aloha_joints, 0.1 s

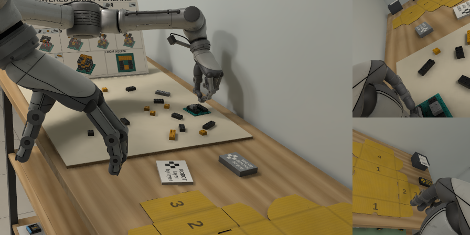R joints 60 110 -47 117 -86 61 -148, 493 -400 280, 0 0 -100, 100 0 0, 104, tips 9 -10 133, 25 112 135, 7 113 135, -11 113 131. L joints 50 58 -31 61 98 -76 -50, 720 468 49, -5 -6 -100, -60 80 -2, 1, tips 18 -39 123, 20 -64 124, 7 -48 68, -11 -46 61. Torso joints 669. Base. Camera 619 -997 598, 2 92 -39, 100 2 8
[0.878, 1.008, -0.536, 1.060, 1.713, -1.322, -0.865, 0.01, 0.018, -0.039, 0.123, 0.020, -0.064, 0.124, 0.007, -0.048, 0.068, -0.011, -0.046, 0.061, 1.048, 1.922, -0.823, 2.049, -1.501, 1.057, -2.582, 1.00, 0.009, -0.010, 0.133, 0.025, 0.112, 0.135, 0.007, 0.113, 0.135, -0.011, 0.113, 0.131, 0.669, 0.000, 0.000, 0.000]

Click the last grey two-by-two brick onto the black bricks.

[0.851, 1.029, -0.544, 1.118, 1.703, -1.267, -0.827, 0.00, 0.019, -0.047, 0.120, 0.021, -0.055, 0.120, 0.007, -0.049, 0.068, -0.011, -0.046, 0.061, 1.047, 1.922, -0.824, 2.051, -1.502, 1.056, -2.581, 1.00, 0.009, -0.010, 0.133, 0.025, 0.112, 0.135, 0.007, 0.113, 0.135, -0.011, 0.113, 0.131, 0.670, 0.000, 0.000, 0.000]
